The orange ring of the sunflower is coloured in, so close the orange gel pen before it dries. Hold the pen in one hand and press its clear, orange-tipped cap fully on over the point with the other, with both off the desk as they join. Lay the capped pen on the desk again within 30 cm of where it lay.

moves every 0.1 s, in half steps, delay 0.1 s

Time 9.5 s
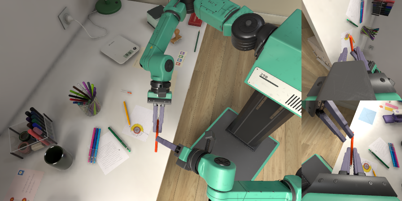C559 R496671323491571431401496509008e529610429 L498670315436552557439421504028e607653275

L481516520
L490510513
L497502506
hold
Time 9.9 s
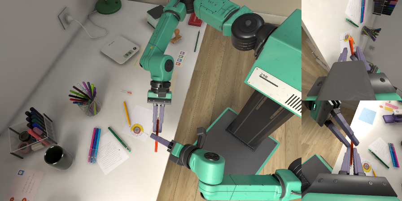C559 R496671323491571430401496509008e529610429 L494673319436552557439421504028e603652279

L502498500
L502498500500498500472
hold
hold
hold
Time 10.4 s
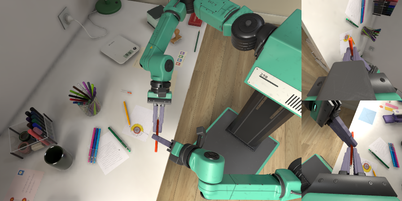C559 R496671323491571430401496509008e529610429 L493673319436552556439421503008e603652279

hold
hold
R502498500500500502514
hold
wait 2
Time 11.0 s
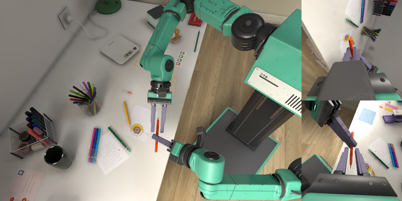C559 R496671323490571430401495509022e529610429 L493673319436552556439421503008e603652279

R503494504
R505484511
R505468523500502500500
R506450537500504498500
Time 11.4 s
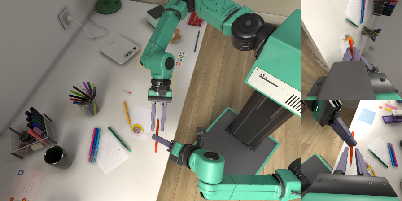C559 R496669325490571430401496509022e530609430 L493673319436552556439421503008e603652279

R491456559505516495500 L504498500
R466484582511536489500
R446510596516552486500 L502498498
R437524599518560486500e523476507 L500496498500502500500
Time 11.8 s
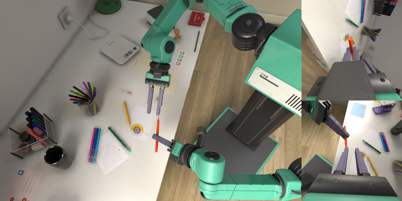C559 R491663339481576437404500528022e539604436 L494673319436552556439421503008e603653279

R438530595518564488500e512478501 L502494496498504500500
R441532589515566492500e501476494 L503492492498506502500
R445534584513568496500e493476491 L503490490498508502500
R450534579510570499500e485484488 L503488488498508502500
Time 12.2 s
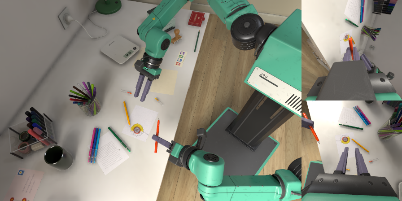C559 R477670359463584460429502570022e543598436 L494672317437553558439421506008e603652279

R453536573508570503500e477494487 L503488488496508501500
R458538565505568507500e471506486 L503490488496508501500
R462538560503568512500e467516486 L503490492498506502500
R467538554500570516500e462534485
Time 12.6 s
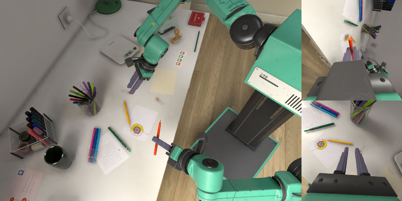C559 R466678375447584488473497596022e539596434 L494670315440554560441420512008e601649278

R470536545500566518500e458540483 L502496498498502500500
R476534535500560520500
R483528524500548520500
R492518515498532514500
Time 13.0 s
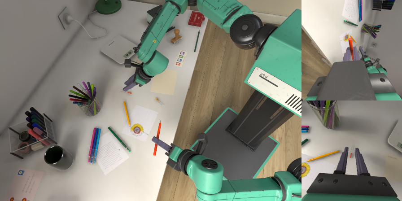C559 R460686384437576514520498598022e531604430 L494670315441554560441421513008e600649278

R499510506499518508500
hold
hold
hold
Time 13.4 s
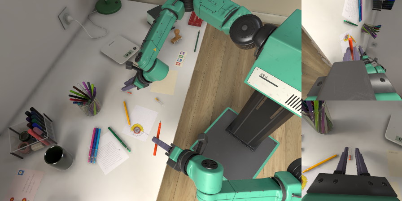C559 R459689386435573521531500595022e528607428 L494670315441554560441421513008e600649278

R502498500
R502498500
R502504498
R501514494500502500500
R499522494
R500524498
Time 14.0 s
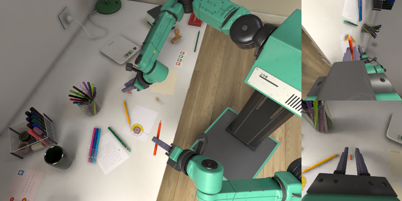C559 R458691385435573522532500595022e527608427 L494670315441554560441421513008e600649278

R502522498
R502518500
R504512500
R504506500
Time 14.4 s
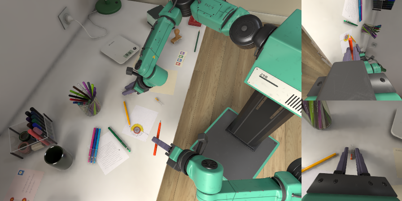C559 R458696385435573522532500595022e525611425 L494670315441554560441421513008e600649278

R502504500
hold
hold
R502500500500500500478
hold
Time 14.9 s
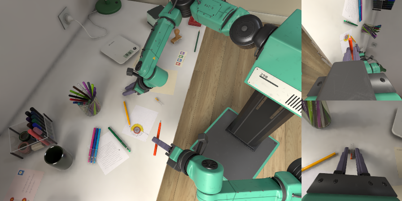C559 R458697385435573522532500595022e524611425 L494670315441554560441421513008e600649278

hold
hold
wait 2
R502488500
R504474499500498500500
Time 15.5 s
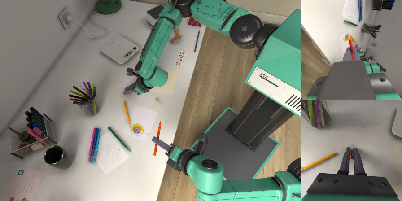C559 R458697385435573522532500595011e524611425 L494670315441554560441421513008e600649278

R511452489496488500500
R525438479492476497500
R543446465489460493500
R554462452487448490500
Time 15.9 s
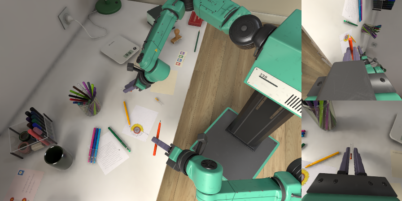C559 R461688383435574514523502597012e529605429 L494670315441554560441421513008e600649278

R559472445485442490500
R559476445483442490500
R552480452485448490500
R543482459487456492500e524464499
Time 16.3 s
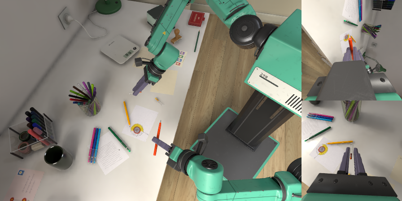C559 R473682372442579481483512598012e540594434 L494670315441554560441421513008e600649278

R539482462487460492500e520478500
R536480466487460494500e528512518
R536480466489460495500e534548532
R541480459487456494500e530568534
